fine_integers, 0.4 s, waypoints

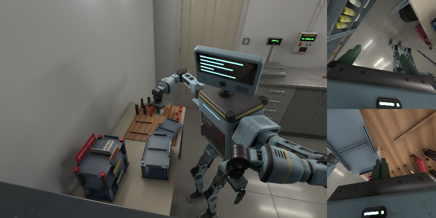R 297 -465 141, -1 0 -100, 58 -82 0, 3. L 286 392 317, 0 0 -100, 0 -100 0, 110. Base. Camera 694 672 1032, -30 -76 -58, -93 37 0
29722,-46532,14078,-29929,-9502,113,274,28615,39150,31728,-31392,-38,-22,11000,0,0,0

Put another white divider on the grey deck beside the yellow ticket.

37337,-34685,18010,-31303,-3079,38,0,28633,39169,31710,-31403,-39,-20,11000,1,-5,0
